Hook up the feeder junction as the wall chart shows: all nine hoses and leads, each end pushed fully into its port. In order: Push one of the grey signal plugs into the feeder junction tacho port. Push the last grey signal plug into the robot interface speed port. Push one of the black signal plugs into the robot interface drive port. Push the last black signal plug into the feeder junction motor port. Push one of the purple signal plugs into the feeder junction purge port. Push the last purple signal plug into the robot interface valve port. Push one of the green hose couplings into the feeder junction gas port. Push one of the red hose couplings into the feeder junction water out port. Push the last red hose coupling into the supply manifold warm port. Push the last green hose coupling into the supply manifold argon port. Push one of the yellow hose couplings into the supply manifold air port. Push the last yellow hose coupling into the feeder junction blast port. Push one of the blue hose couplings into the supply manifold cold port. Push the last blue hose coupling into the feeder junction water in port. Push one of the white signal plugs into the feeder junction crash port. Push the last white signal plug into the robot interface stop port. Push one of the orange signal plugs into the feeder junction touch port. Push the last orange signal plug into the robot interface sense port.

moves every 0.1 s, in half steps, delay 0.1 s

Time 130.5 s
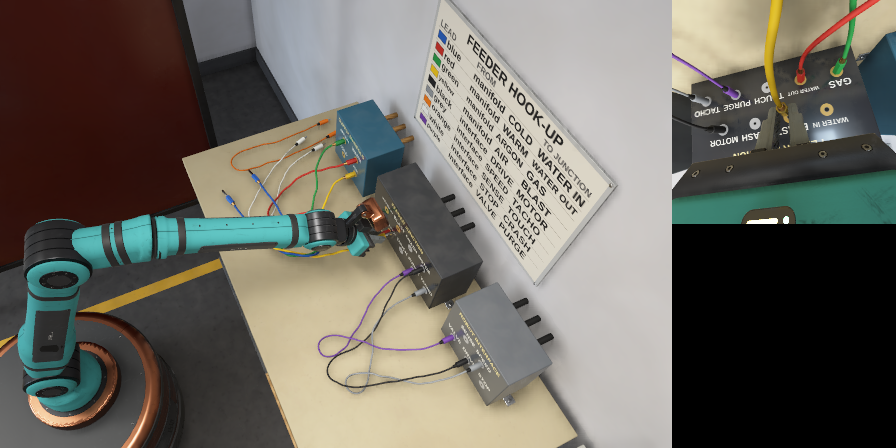C558 R538810433570564532458500591013

hold
hold
hold
hold
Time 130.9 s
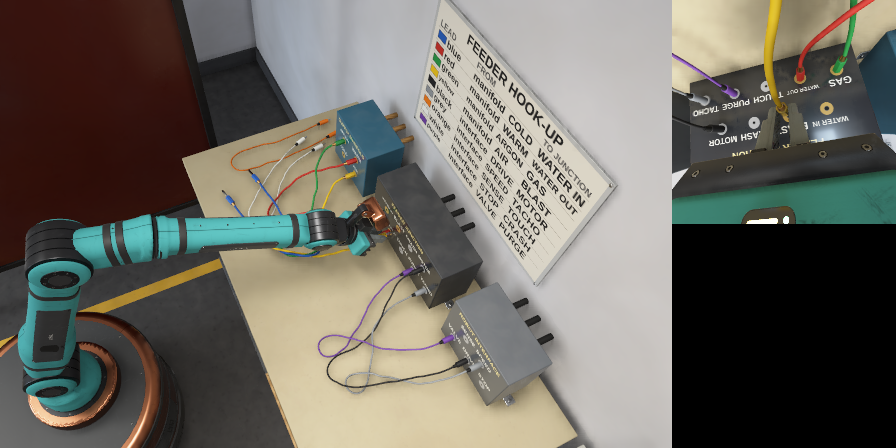C558 R539809433570564532458500591013

hold
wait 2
R501496503500498500500
R504494506499498502500
R507494508
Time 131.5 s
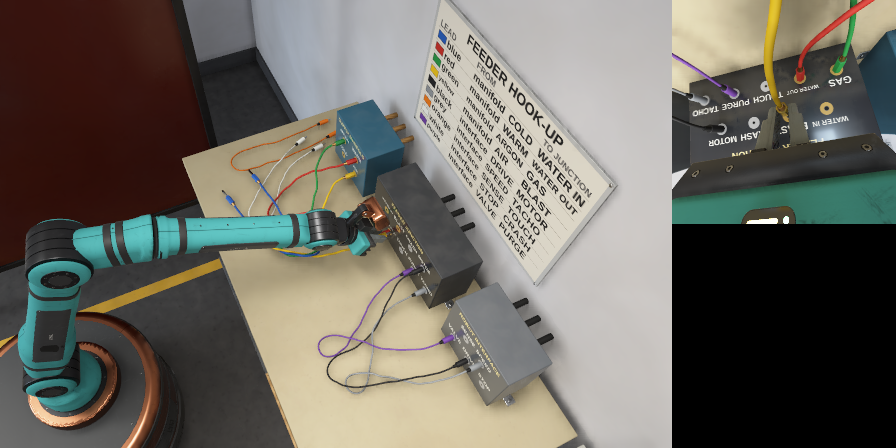C558 R539809433570564532458500591013

R510496507
R512496508
R513496506
R510496507
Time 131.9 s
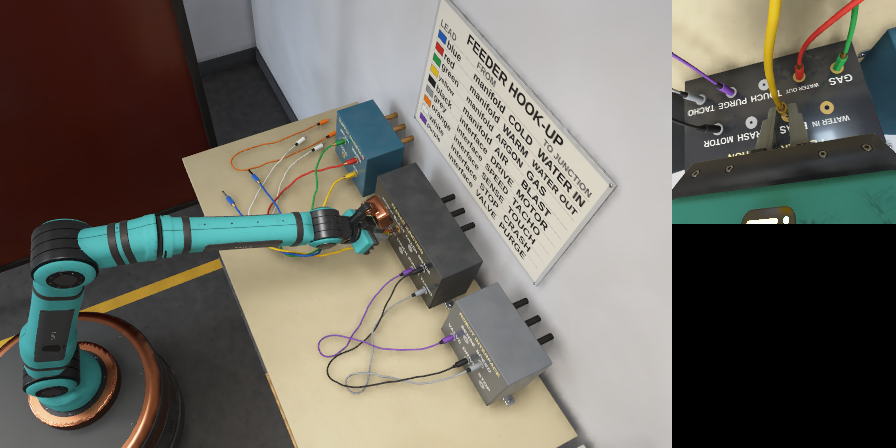C558 R541809435569565532458500591013

R510496507
R510496507
R510496507
R511496505
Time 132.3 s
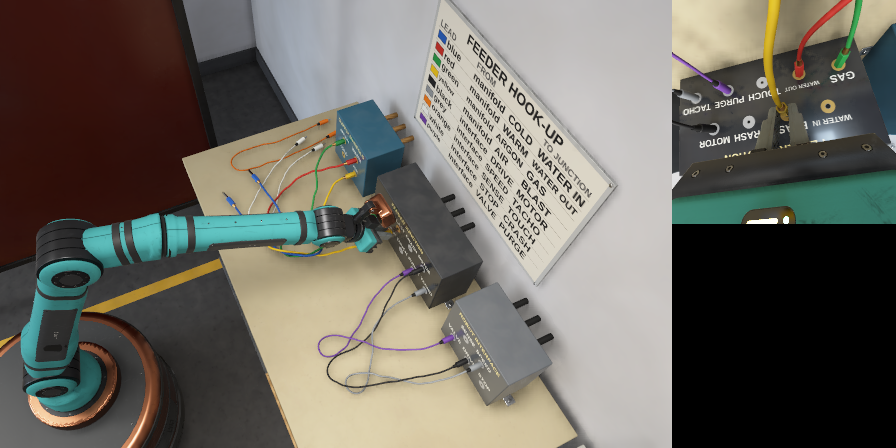C558 R543809436569565532458500591013

R513496506
R515496507
R516498508
R512496508
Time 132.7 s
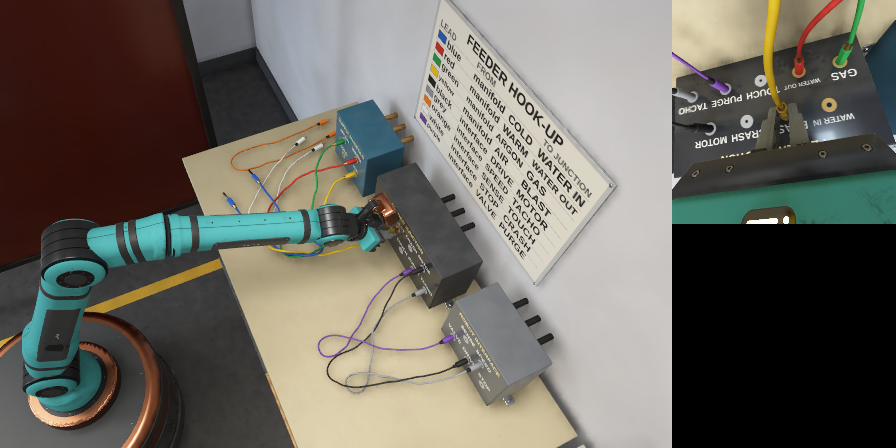C558 R545809436569565532458500591013

R514498509
R517498510
R519498511
R520498509
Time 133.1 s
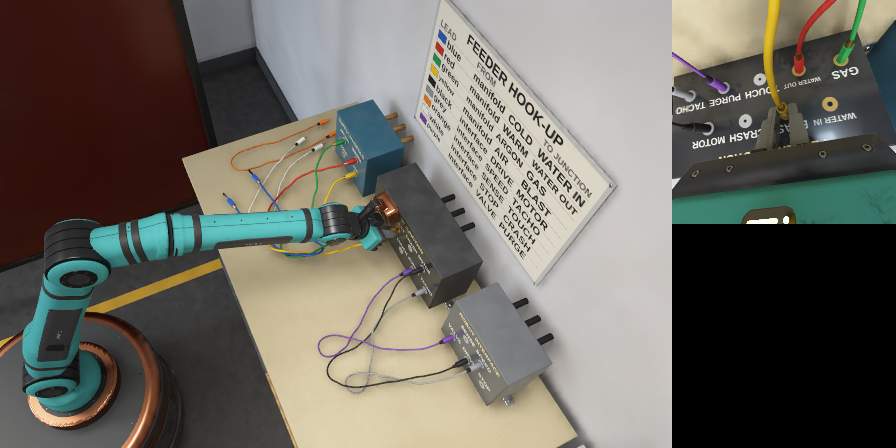C558 R546809437568565532458500591013

R516498508
hold
R506498505
R503498504
R499498502
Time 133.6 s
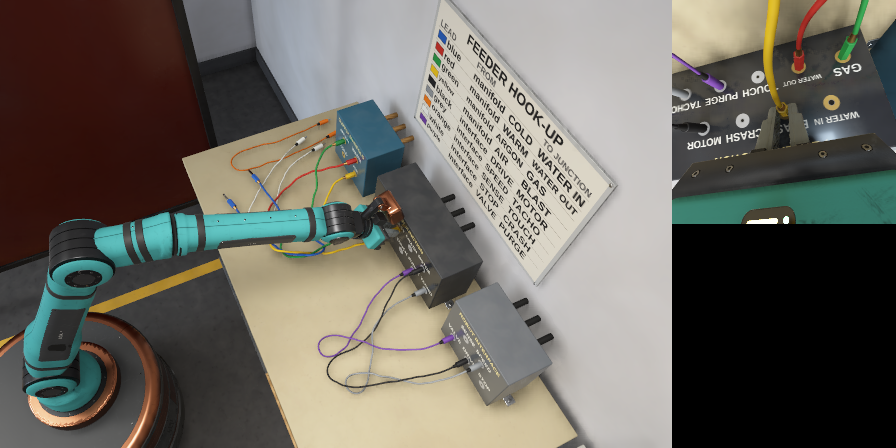C558 R547809438568566532458500591013

R496498500
R493498497
hold
hold
